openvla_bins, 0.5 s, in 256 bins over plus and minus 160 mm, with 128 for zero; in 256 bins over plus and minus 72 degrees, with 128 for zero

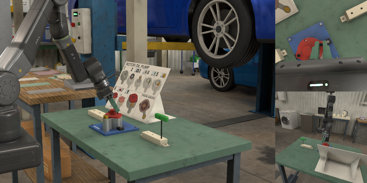R -96 80 1695, 48 84 25, 19 18 -97, 9. Base. Camera 1298, -1 -98 -19

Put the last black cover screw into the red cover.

128 138 130 128 128 128 0 128 128 128
